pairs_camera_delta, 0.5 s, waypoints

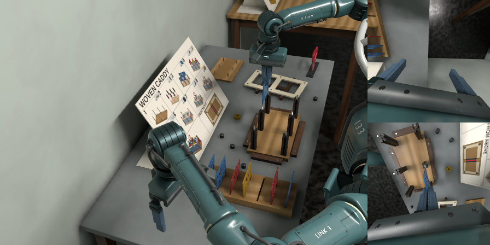R 274 -139 1345, 8 76 64, -93 -18 33, 2. L -17 195 930, 8 77 63, -55 56 -62, 110. Base. Camera 954, -8 -77 -63

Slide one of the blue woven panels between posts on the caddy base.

R: position x=+1 y=+15 z=+12 rotation rx=+0.0 ry=+0.0 rz=-0.1 grip=-2 | L: position x=+0 y=+0 z=+0 | base forward=+0 left=+0 turn_left=+0.0
